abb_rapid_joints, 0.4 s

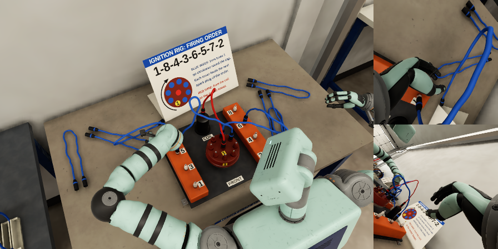R joints -44 72 60 111 -14 71 68, 361 -402 236, 51 71 -48, 24 42 87, 22, tips 12 22 104, 20 57 105, 5 57 105. L joints 113 74 -91 116 -138 93 32, 598 242 123, 92 2 -40, 38 -32 87, 23, tips 12 -22 104, 20 -57 105, 6 -57 105. Torso joints 139. Base. Camera 5 333 1052, 52 -23 -83, -44 -90 -3
T_ROB_R: MoveAbsJ [-43.5,71.6,60.2,111.1,-14.2,71.0,68.5], vmax, fine, tool0;
T_ROB_R: g_MoveTo 22.1;
T_ROB_R: Set_thumb [12.2,22.1,104.2];
T_ROB_R: Set_index [19.7,56.8,105.1];
T_ROB_R: Set_middle [5.2,56.8,104.7];
T_ROB_L: MoveAbsJ [112.5,74.0,-90.8,116.5,-138.4,93.4,31.8], vmax, fine, tool0;
T_ROB_L: g_MoveTo 22.5;
T_ROB_L: Set_thumb [12.5,-21.6,104.5];
T_ROB_L: Set_index [20.0,-56.8,105.2];
T_ROB_L: Set_middle [5.5,-56.6,105.3];
Set_torso [138.6];
Set_base [0.0,0.0,0.0];

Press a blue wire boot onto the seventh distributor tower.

T_ROB_R: Set_thumb [12.1,22.1,104.3];
T_ROB_R: Set_index [19.7,56.7,105.1];
T_ROB_R: Set_middle [5.4,57.4,104.8];
T_ROB_L: MoveAbsJ [113.3,73.2,-96.3,115.7,-148.9,96.0,31.2], vmax, fine, tool0;
T_ROB_L: g_MoveTo 22.4;
T_ROB_L: Set_thumb [12.4,-21.7,104.5];
T_ROB_L: Set_index [20.0,-56.9,105.2];
T_ROB_L: Set_middle [5.9,-56.8,105.3];
Set_base [0.0,0.2,0.0];
